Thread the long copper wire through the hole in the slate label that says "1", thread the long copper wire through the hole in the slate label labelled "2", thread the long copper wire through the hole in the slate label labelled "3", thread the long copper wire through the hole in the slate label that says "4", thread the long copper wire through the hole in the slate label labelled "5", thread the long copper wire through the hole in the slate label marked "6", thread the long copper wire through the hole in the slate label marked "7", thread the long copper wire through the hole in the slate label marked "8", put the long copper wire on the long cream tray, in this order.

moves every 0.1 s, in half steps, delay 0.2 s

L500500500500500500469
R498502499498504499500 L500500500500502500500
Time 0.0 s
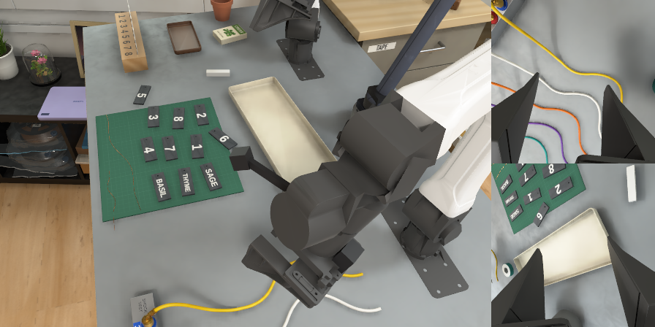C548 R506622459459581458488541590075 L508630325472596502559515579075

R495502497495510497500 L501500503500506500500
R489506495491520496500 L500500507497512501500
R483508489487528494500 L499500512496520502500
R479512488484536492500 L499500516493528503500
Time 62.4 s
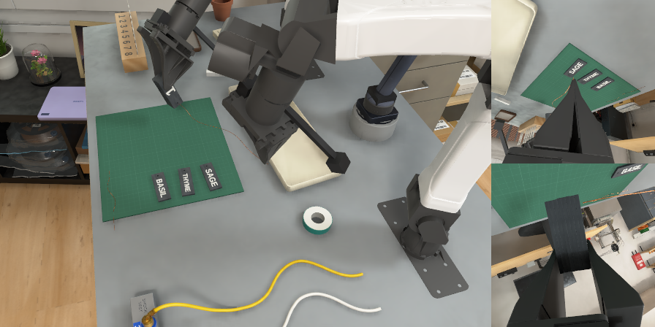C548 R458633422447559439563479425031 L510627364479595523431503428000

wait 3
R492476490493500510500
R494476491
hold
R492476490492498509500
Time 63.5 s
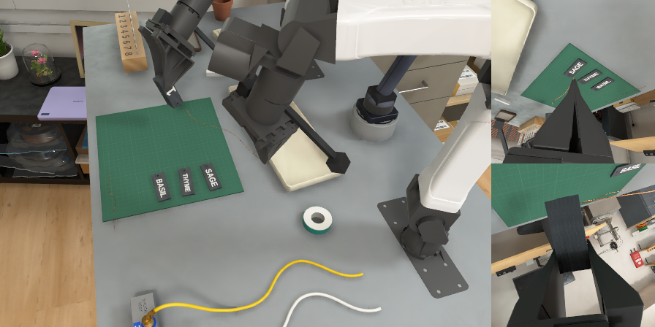C548 R458633422447558438564480426031 L510627364479595523431503428000

R493474488
R495474487
R496474485
R496474485492496509500
R495474487
hold
R493474488
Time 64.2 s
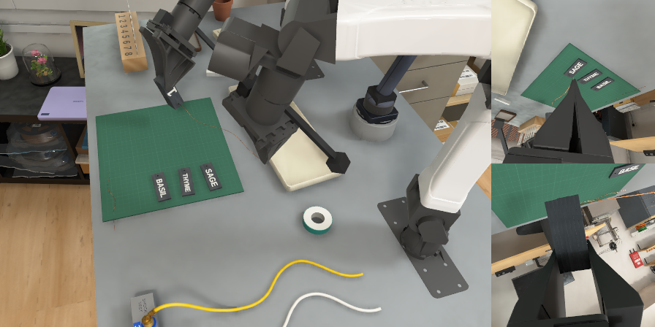C548 R459634422447558438564479426031 L510627364479595523431503428000

hold
R493474488
R496470485
R496466481
R497466479492500509500
R498464477
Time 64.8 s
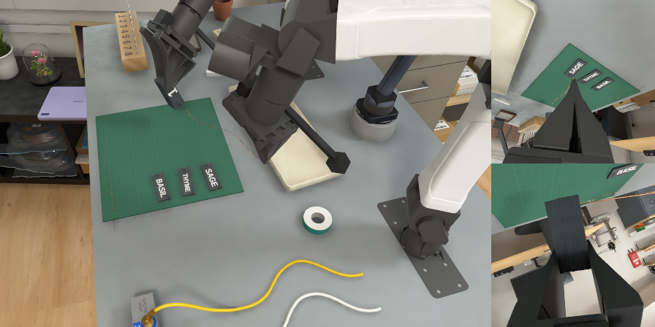C548 R459633421448558437565479427031 L510627364479595523431503428000

R498466477
R497468479493500507500
hold
hold
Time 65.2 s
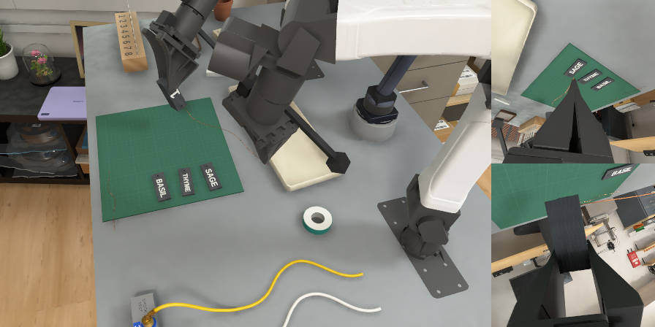C548 R461633419447558437565479427031 L510627364479595523431503428000

hold
R492472487
hold
hold
hold
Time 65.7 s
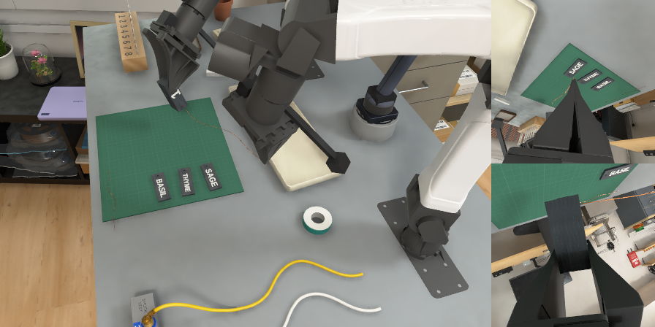C548 R461633419448558437565479427031 L510627364479595523431503428000

R493470486
R495468482
R497466479492500509500
R498466477
R500466476
R500466476
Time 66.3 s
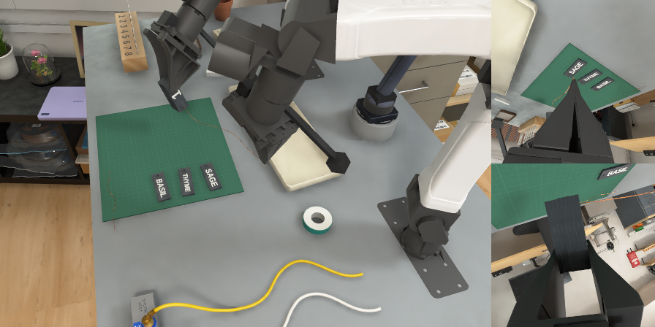C548 R462632418447557437565479427031 L510627364479595523431503428000

R500466478
R500468478
R500470478
R499472480494500506500
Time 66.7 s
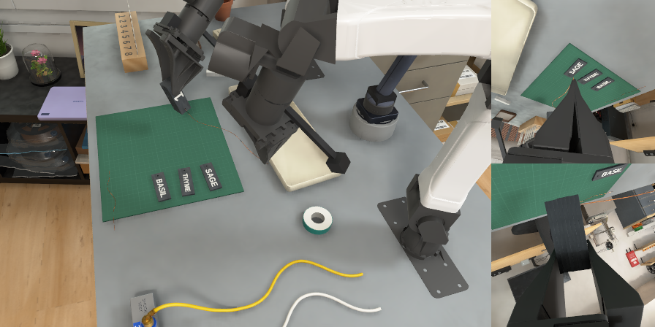C548 R464631415447557437565480427031 L510627364479595523431503428000

R498472482
hold
hold
hold
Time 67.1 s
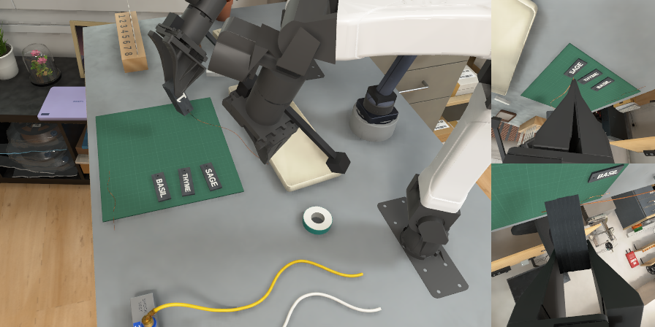C548 R465631414447558438565480427031 L510627364479595523431503428000

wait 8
R495474487492504504500
R498474482493510503500
R499476480494514501500
R501476477494516501500
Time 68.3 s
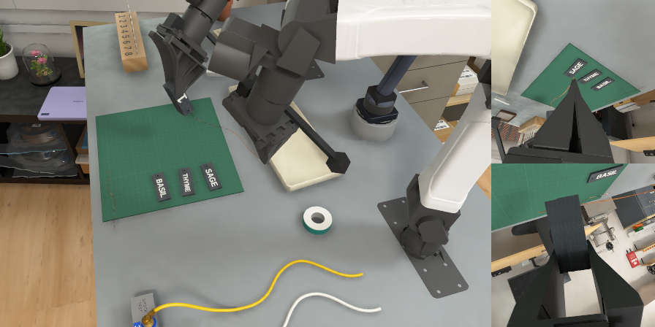C548 R465631414447558438564479426031 L510627364479595523431503428000

R502476472494514501500
R504474469494510501500
R505470465
R504468462
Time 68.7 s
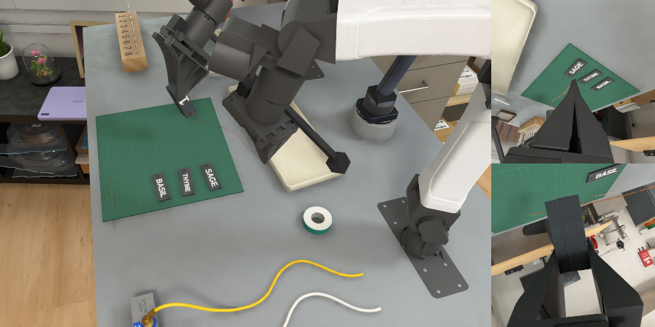C548 R467631412443560444557479420031 L510627364479595523431503428000

R503466459490498508500
R503466459490496508500
R505466460490492508500
R505464460489490509500
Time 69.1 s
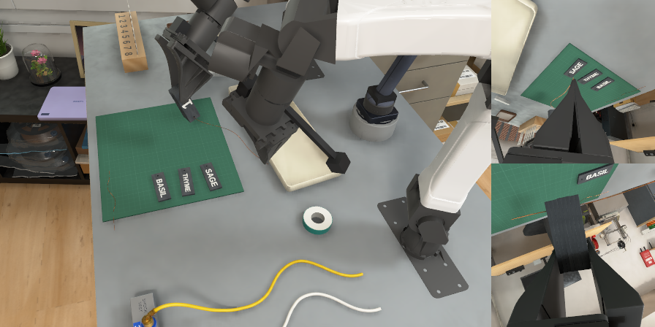C548 R469630407443560444556479420031 L510627364479595523431503428000

R506466463489488509500
R505466465489488509500
R501468469
hold
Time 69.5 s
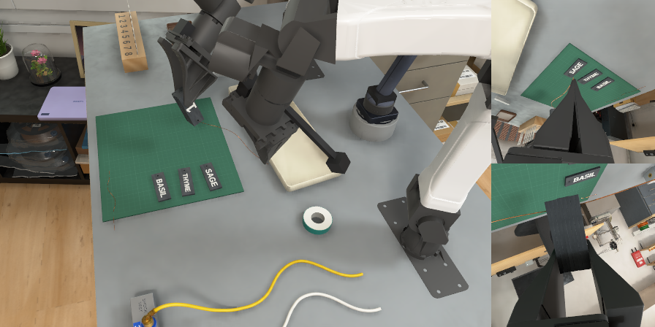C548 R471628403446559440561479424031 L510627364479595523431503428000

hold
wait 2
R496474488495500504500 L503500502
R500476493497500501500 L505500503502502501500
R506478499502502497500 L512502508
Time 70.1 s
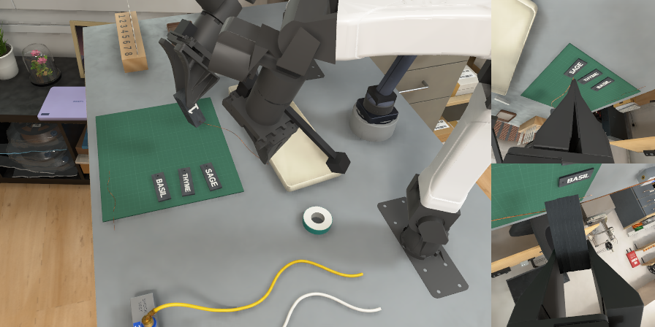C548 R472628402446558439563479425031 L510627364479595523431503428000

R512482503507502490500 L517502514502504504500
R519484508514502483500 L525504520502506504500
R525484512520502477500 L529504525504510505500
R531486518522502474500 L533506527505510503500
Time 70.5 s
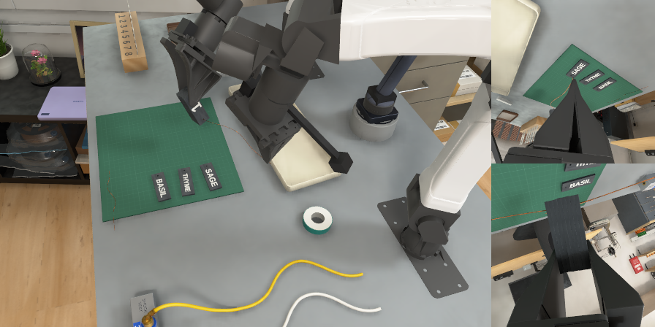C548 R474628403449563442561480424031 L511628365479595524430503428000

R536490522525504471500 L534508528507510504500
R538494523525504471500 L536510529507510504500
R539498524526504469500 L536512529507510504500
R538502526524502468500 L535514531505510503500
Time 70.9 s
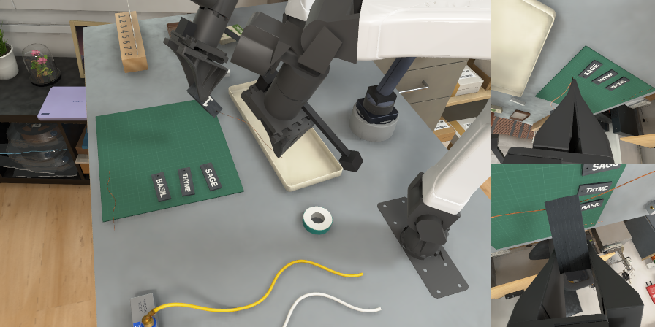C548 R480628408460579454557483420031 L517629370478593528426503433000

R540506527525502466500 L535516531505510503500
R545512526523502465500 L535518531505510503500
R546516528523504465500 L536522529507510504500
R546520531523504465500 L533526530507510504500
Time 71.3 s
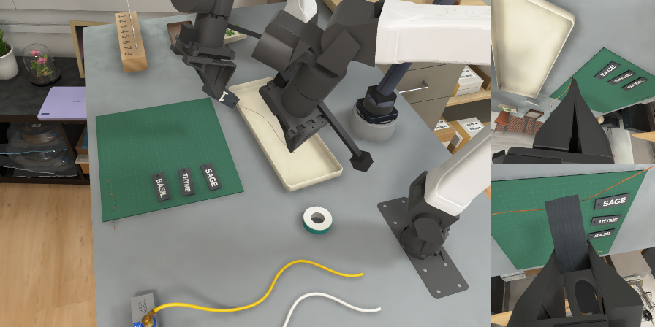C548 R487630414477593471552487416031 L522631375478592532422503437000

R545524533525504463500 L533528530507510504500
R547528534525504463500 L535532531505510503500
R549534535524504461500 L536536529505510503500
R550538536524504461500 L536542529505510503500
